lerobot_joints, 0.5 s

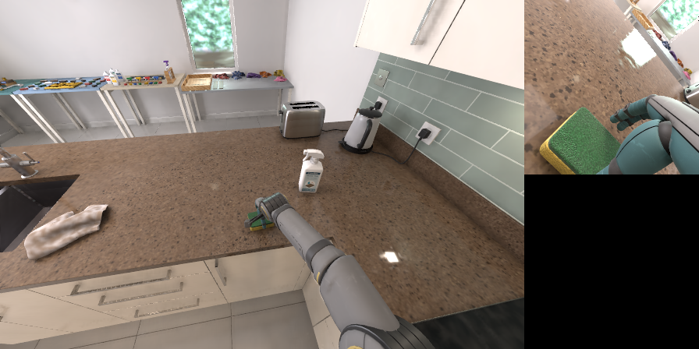R joints -74 49 33 66 -36 35 17, 11 615 52, 0 0 -100, -9 100 0, 80, tips 12 -7 104, 18 86 105, 3 86 105. Torso joints 551. Base. Head 81 43. Camera -48 242 618, 12 72 -68, 99 -16 0
{"j1.pos": -73.9, "j2.pos": 49.1, "j3.pos": 32.9, "j4.pos": 66.4, "j5.pos": -36.3, "j6.pos": 35.4, "j7.pos": 17.1, "grip.pos": 99, "thumb_x.pos": 12.5, "thumb_y.pos": -6.7, "thumb_z.pos": 104.4, "index_x.pos": 17.7, "index_y.pos": 85.8, "index_z.pos": 105.1, "middle_x.pos": 3.3, "middle_y.pos": 85.7, "middle_z.pos": 105.4, "t1.pos": 550.8, "forward.pos": 0.0, "left.pos": 0.0, "turn_left.pos": 0.0, "pan.pos": 80.6, "tilt.pos": 42.9}

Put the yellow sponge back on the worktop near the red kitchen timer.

{"j1.pos": -75.2, "j2.pos": 52.0, "j3.pos": 31.1, "j4.pos": 66.1, "j5.pos": -37.4, "j6.pos": 32.4, "j7.pos": 18.3, "grip.pos": 99, "thumb_x.pos": 12.5, "thumb_y.pos": -6.7, "thumb_z.pos": 104.5, "index_x.pos": 17.7, "index_y.pos": 85.7, "index_z.pos": 105.1, "middle_x.pos": 3.3, "middle_y.pos": 86.1, "middle_z.pos": 105.2, "t1.pos": 550.8, "forward.pos": 0.0, "left.pos": 0.1, "turn_left.pos": 0.0, "pan.pos": 80.4, "tilt.pos": 42.9}
